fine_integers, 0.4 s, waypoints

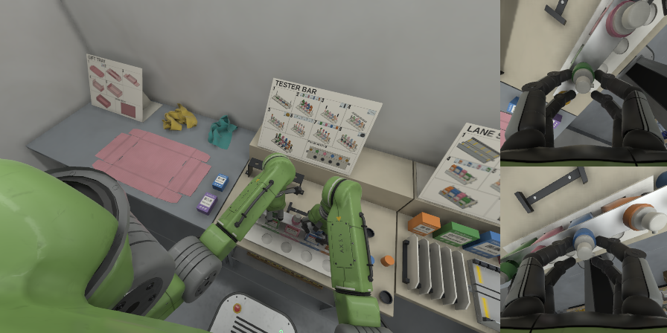R 426 -72 146, 0 0 -100, -38 -92 0, 29, tips 18 -21 147, 18 24 147, -18 20 147, -18 -21 146. L 434 94 147, 0 0 -100, -84 -54 0, 30, tips 19 22 148, 18 -24 147, -18 -20 147, -18 20 147. Base. Camera 100 30 850, 55 24 -80, 40 -92 0
42564,-7234,14626,-30811,6105,58,2943,1838,-2132,14678,1842,2411,14672,-1842,2016,14655,-1842,-2119,14641,43400,9432,14707,27579,-14986,-27,2960,1879,2173,14755,1842,-2388,14724,-1842,-2016,14653,-1842,2047,14658,0,0,0

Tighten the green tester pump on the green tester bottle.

43456,-6324,14602,-26431,16945,36,1048,1830,781,13142,1842,-1784,12419,-1842,-1964,12350,-1842,1755,12434,44768,9699,14628,20180,-24047,-46,1087,1795,-262,13546,1842,1233,12956,-1842,1031,13119,-1842,-1100,13123,1,-3,1
